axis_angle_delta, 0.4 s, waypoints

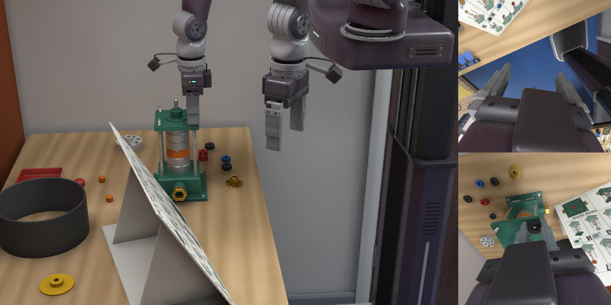R 430 2 219, 0 0 -100, -1 100 0, 27. L 259 333 314, 0 0 -100, -57 -82 0, 94. Base. Camera 466 1516 855, -7 -90 -44, -100 8 -1

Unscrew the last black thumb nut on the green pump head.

right position: 0.0 0.1 -0.1; rotation: 0.04 0.01 1.00 11.2; gripper: 0.0
left position: 0.0 0.0 0.0
base: 0.0 0.0 0.0
